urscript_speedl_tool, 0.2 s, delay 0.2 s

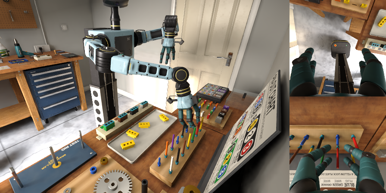R 214 396 526, 32 91 -26, 62 0 78, 30, tips 19 -23 131, 19 23 131, -19 23 131, -19 -23 131. L 152 221 964, 0 100 0, -48 0 -88, 112, tips 19 66 131, 19 -66 131, -19 -66 131, -19 66 131. Base. Camera 482, 1 46 89, 100 -2 0

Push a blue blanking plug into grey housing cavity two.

speedl(in_tool([0.002, 0.001, 0.000, 0.00, 0.00, 0.00]), a=5) # right
rq_move(187) # right
set_thumb([0.000, 0.000, 0.000]) # right
set_index([0.000, 0.000, 0.000]) # right
set_middle([0.000, 0.000, 0.000]) # right
set_ring([0.000, 0.000, 0.000]) # right
speedl(in_tool([0.000, 0.000, 0.000, 0.00, 0.00, 0.00]), a=5) # left
rq_move(0) # left
set_thumb([0.000, 0.000, 0.000]) # left
set_index([0.000, 0.000, 0.000]) # left
set_middle([0.000, 0.000, 0.000]) # left
set_ring([0.000, 0.000, 0.000]) # left
set_base([0.000, 0.000, 0.00])
